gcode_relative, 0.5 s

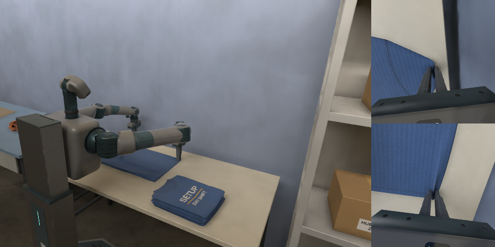R 744 -215 814, 0 0 -100, 100 9 0, 11. L 819 301 814, 1 0 -100, 100 9 1, 12. Base. Camera -666 -1124 1664, 81 49 -32, 53 -84 5

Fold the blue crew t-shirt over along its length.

T1 G91 G1 X-6.3 Y-0.7 Z-0.4 A0.0 B-0.1 C0.0 S1.8
T2 G91 G1 X-7.0 Y-0.8 Z0.0 A0.0 B0.2 C0.0 S0.6
